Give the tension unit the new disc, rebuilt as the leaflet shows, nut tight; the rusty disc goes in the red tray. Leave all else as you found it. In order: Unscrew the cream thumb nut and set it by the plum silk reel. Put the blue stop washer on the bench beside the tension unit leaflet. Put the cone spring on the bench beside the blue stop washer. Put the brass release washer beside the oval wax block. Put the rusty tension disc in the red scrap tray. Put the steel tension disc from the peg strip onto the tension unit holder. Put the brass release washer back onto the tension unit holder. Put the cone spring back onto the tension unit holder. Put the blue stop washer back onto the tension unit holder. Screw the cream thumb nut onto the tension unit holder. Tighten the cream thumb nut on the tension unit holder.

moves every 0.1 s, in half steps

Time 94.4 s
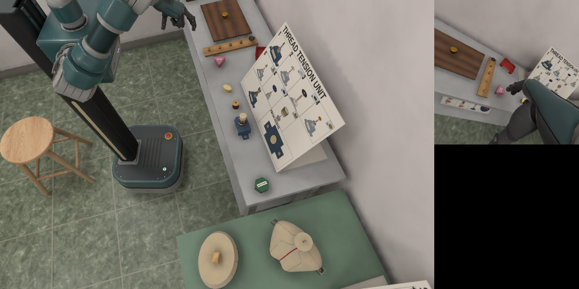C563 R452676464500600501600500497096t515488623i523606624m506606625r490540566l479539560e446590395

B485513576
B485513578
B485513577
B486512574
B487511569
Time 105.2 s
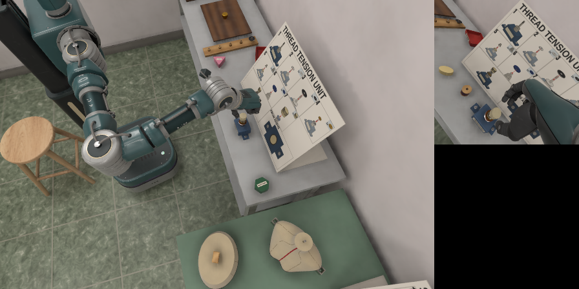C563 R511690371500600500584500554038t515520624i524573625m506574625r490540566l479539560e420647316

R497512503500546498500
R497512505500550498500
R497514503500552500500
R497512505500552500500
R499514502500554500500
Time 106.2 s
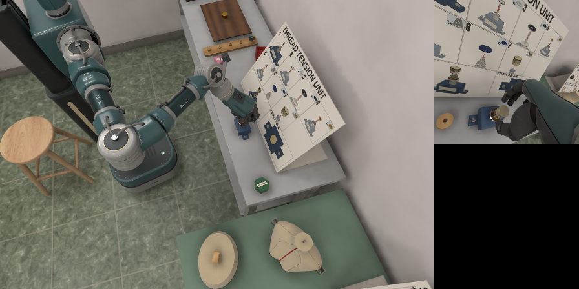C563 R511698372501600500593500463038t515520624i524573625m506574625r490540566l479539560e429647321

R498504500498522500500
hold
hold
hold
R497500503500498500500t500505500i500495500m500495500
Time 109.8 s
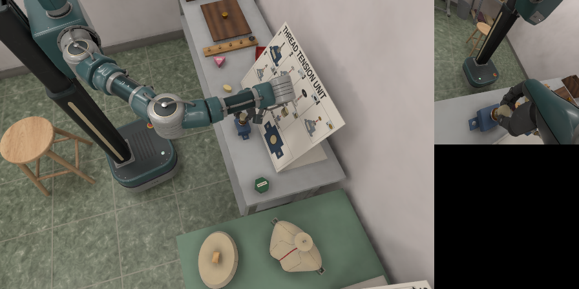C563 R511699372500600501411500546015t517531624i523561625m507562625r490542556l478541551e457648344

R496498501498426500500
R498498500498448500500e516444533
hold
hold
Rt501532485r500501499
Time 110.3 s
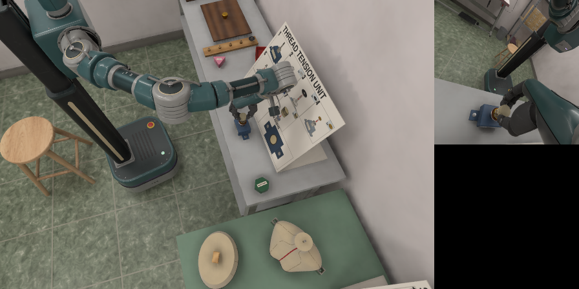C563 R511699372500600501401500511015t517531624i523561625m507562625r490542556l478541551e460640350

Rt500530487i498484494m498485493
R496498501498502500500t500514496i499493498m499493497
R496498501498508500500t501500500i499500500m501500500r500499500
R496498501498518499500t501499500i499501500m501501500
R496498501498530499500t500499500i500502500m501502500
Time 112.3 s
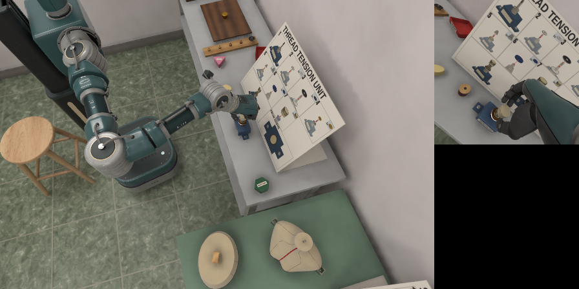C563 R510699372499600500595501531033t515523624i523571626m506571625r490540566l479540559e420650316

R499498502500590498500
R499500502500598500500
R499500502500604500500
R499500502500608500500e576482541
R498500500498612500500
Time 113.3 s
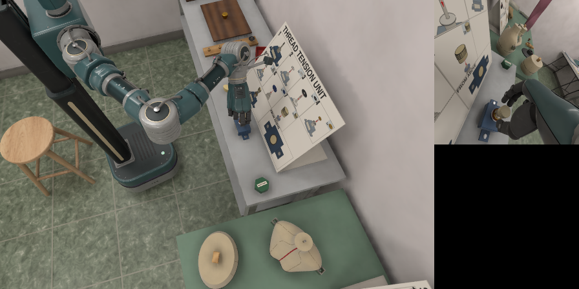C563 R511699372501600500507500400033t515523624i523571626m506571625r490540566l479540559e452647338

R496498501500598502500e543436559
R498492500498558500500
hold
R496500499500504502500
hold
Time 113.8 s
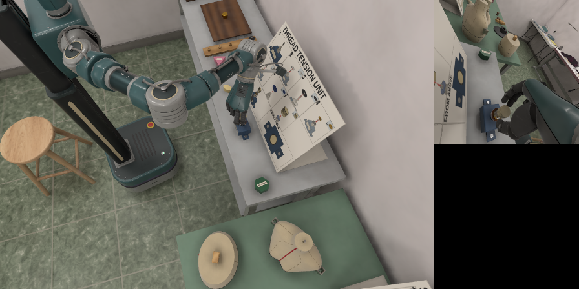C563 R511699372500600500462500408033t515523624i523571626m506571625r490540566l479540559e457639346

hold
R497500503500498500500t500504500i500494500m500496500
R496500501500496500500t500505500i500493500m500495500
Rt500505500i500493500m500495500
Rt500505500i500493500m500495500
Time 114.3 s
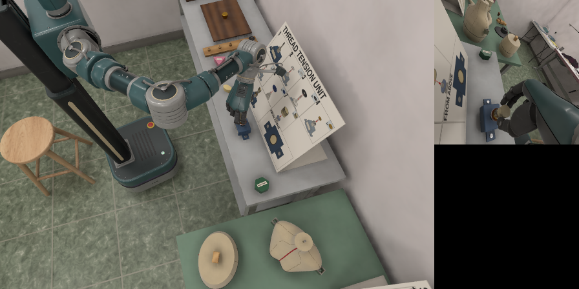C563 R511699372500600500463500407023t515527624i523565626m506567626r490540566l479540559e457639346

Rt500504500i500493500m500495500
R499498502500498500500t500499500m500495500
R498500500500492500500i500498499m500494500
R497500503500478498500t500505499i499494498m500498499
R497498503500444498500t501514497i499491497m500495497r500500498l500500499
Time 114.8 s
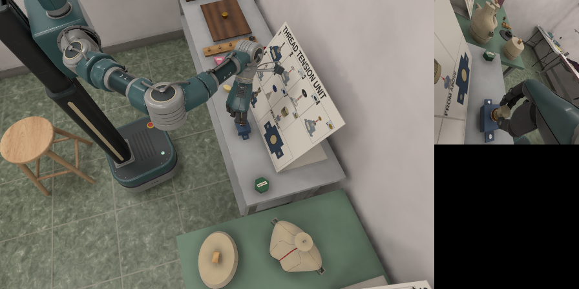C563 R511699372500600499474500403018t515528625i524561626m506561626r490540566l479540559e457639344

R499498502500408500500t502521494i498488496m500493496r500500497l500500497e462498454
R497496503500390500500t502521493i498487495m500491495
R497496503500388500500t502521493i497487496m500490496r500500497l501500498
R497496503500388500500r500500497l501501498
R497496503500386500500l501501498
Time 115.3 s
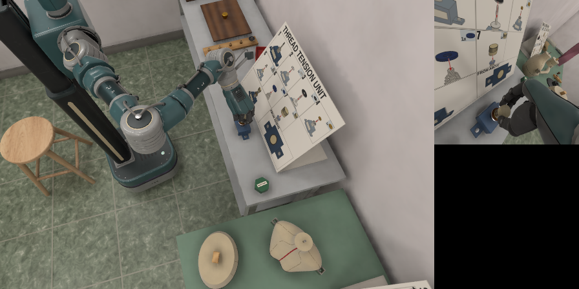C563 R511699372499600500558500419015t515530624i524560626m507562625r490540561l479540556e443642330

R496496501500386498500i497486495r500500497l500500498
R496496501501388498500l500500498
R496494501502394500500r500501497l500500498
R496494501500400500500
R496494501501406498500t503520494l500501498e457524484
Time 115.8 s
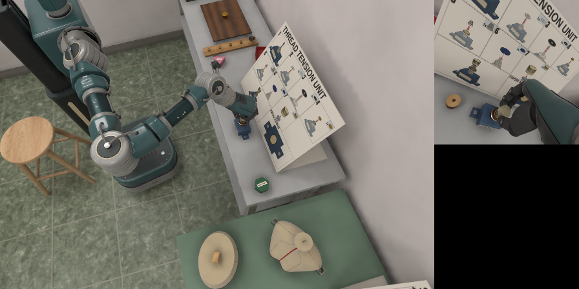C563 R511699372499600499600501503015t514530624i524560626m507562626r491541558l479540553e423650318

R496494501502410500500r499501499
R498494500502412500500
R498496500502414500500
R498494500502414500500r500501499
R498496500500410502500
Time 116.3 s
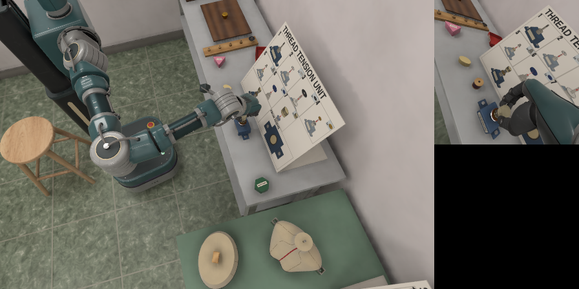C563 R511699372500600499567501574015t515530625i524560626m507561626r490542557l478541551e423651317

R498496500500404502500
R498496499500398500500
R498496499500392500500e581460554
R498496500500388500500
R498498500500386500500e589462579
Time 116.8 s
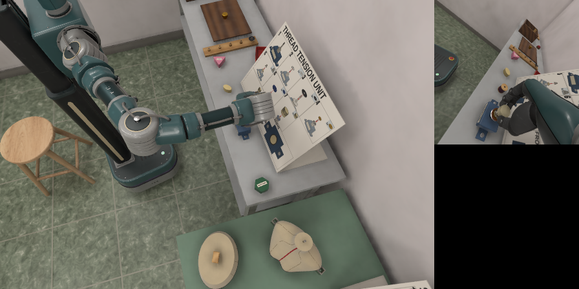C563 R511699372500600500480500598015t516530625i524560626m507561625r490542556l478541551e441643328

R498498500498386500500
R498496499498386500500
R498498499498388500500e565486581
R498498500498388500500
R498498500496404501500
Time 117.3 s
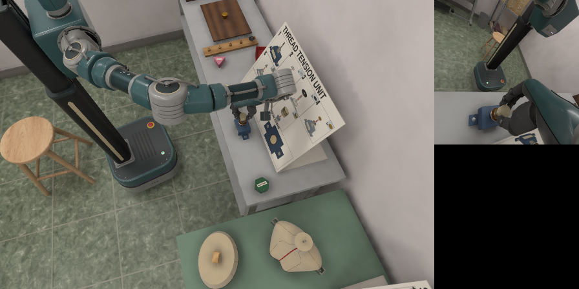C563 R511699372501600501406500535015t516530625i524560626m507561625r490542556l478541551e458638347

R498498500496444501500
hold
hold
R498498499498504500500t501517494i498488496m499492496
R498498499498512500500t501507498i499495498m500497498
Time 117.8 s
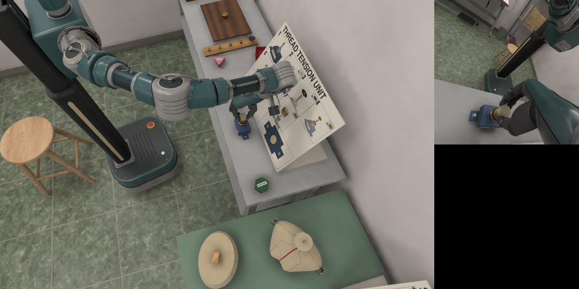C563 R511699372500600500401500513015t515530625i525560626m506561625r490542556l478541551e461637351

R498498500500522498500t500499500i500501500m500501500
R498498500500536498500
R496498501500566500500t501498500i499501500m500501500e481502474
R496498501500594500500t500498500i499502500m500502500
R496496499500608498500t500496500i499504500m500504500r500500501
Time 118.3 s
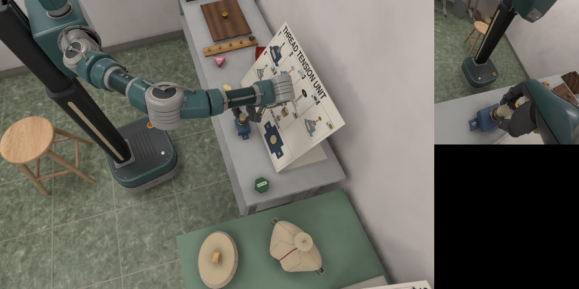C563 R511699372500600499423501564022t516527625i524564627m507564626r490542556l478541551e456638344

R496496499501610498500t500493500i499511499m500508500r500498503l501498503
R496496501501610498500t500495500i500508499m500506500r500498506l500498505
R496498501502610500500t500498500i500504499r500499504
R496498501502612500500
R496498501501610498500i500499500r500500502l500500502
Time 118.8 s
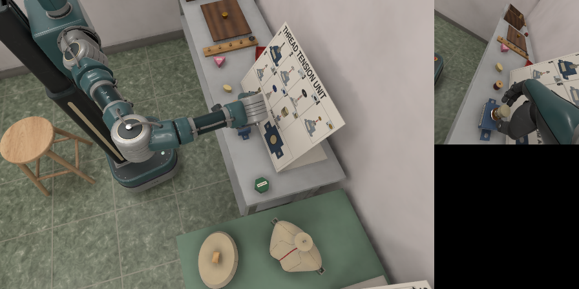C563 R511699372499600499502501600034t515522625i524572625m507571626r490541561l478539556e437645325

R497496503501604496500
R497496503501600498500r500500502e435532469
R497498503501594498500r500500502l501500502
R499498502500590498500r500500502
R497498503500588498500r500500502e478512493
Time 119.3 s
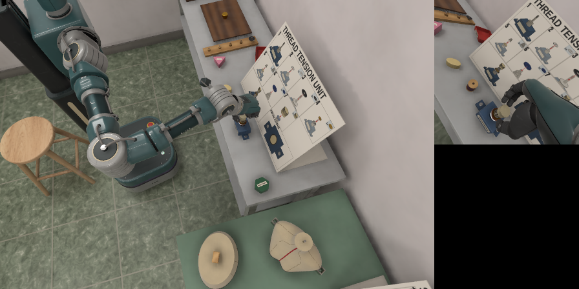C563 R511699372500600499584501555034t515522625i524571626m507571626r490541565l479539559e421652317

R497498503502588500500l500500501
R497498503502590500500
R498500500500594500500
R499498502498600500500
R499500502498606500500
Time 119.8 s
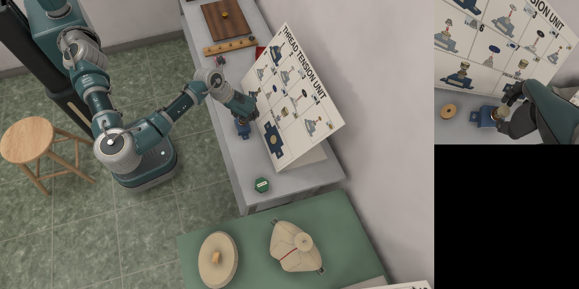C563 R510699372500600500596500473034t515522625i524571626m507571626r490541566l479539559e426649319

R499500502498610500500
R498500500500612500500e585458560
R498500500500612500500
R498496499499612502500
R496500499499612504500e571474571
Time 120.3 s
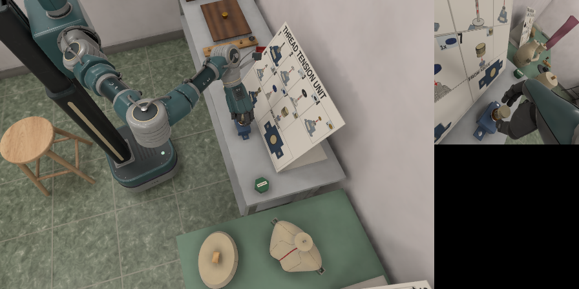C563 R511699372501600501538500408034t515522625i524571626m507571626r490541566l479539559e446640333

R496500501499612502500
R496500501499612502500
R497498503499584502500
R496498501500540502500
R496498501500510500500
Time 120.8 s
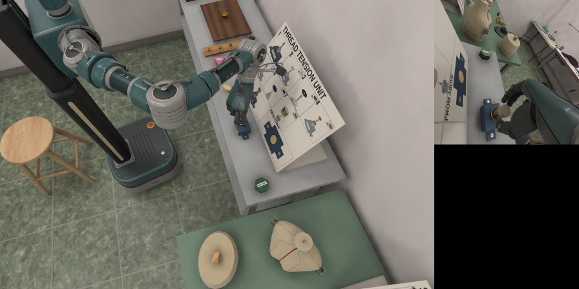C563 R511699372500600500463500407034t515522625i524571626m507571626r490541566l479539559e457639346

hold
Rt500502500i500499500m500498500
R498498500t500506500i500494500m500494500
R498498500500498500500
Rt499506500i500494500m500494500
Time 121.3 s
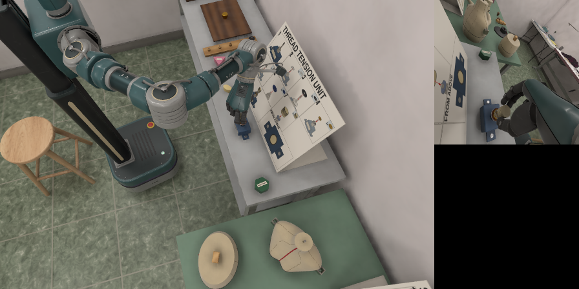C563 R511699372500600499463500407023t516528625i524566626m507566626r490541566l479539559e457639346

R496498501500498500500t499505500i500494500m500494500
Rt500505500i500494500m500494500
Rt500500499i500494499m500499499
R498498500500494500500t500507498i500497499m499496498
R498498500500486500500t501515496i499494498m499493497r500500498l500500498e497496497
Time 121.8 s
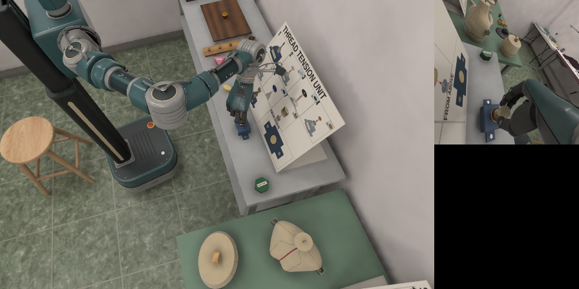C563 R511699372500600500466500406018t515529625i524561626m506562626r490541566l479539559e457639345

R499498502500458500500t502521494i498493497m499491496r500500497l501500497
R496496501500422500500t501517495i499494498m500493497
R496496501500396500500r500500497l501501497e450506440
R496496501500388500500t501517494i499492497m500491496r500500497
R496496501500388500500t501519494i498491497l500500498
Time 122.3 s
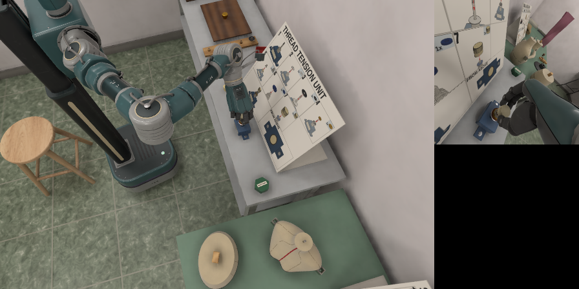C563 R511699372499600500542500409016t516531624i524561625m506562625r490541561l479540555e448640335

R498496500500388498500t501521493i498490497m500490496r500500497l500500498
R498496500501386498500l500500498
R496494501502386500500r500501497l500501498
R496494501500390498500t500520493l500501498
R498494500500396498500e431536470
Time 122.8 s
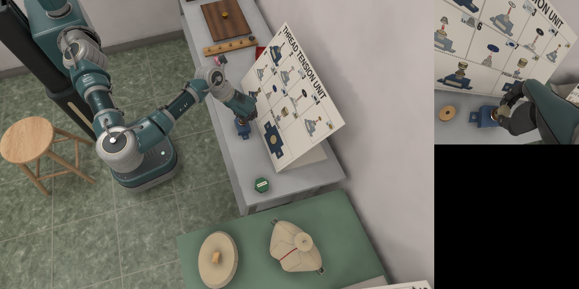C563 R511699372499600499599500487016t516531624i524562626m507562626r490541557l479541552e427649319

R498494500501402498500i498490496m499489495r499501499l500501499
R498494500502408500500
R498494500502412500500
R500494500502414500500r500501499
R500494498502412500500
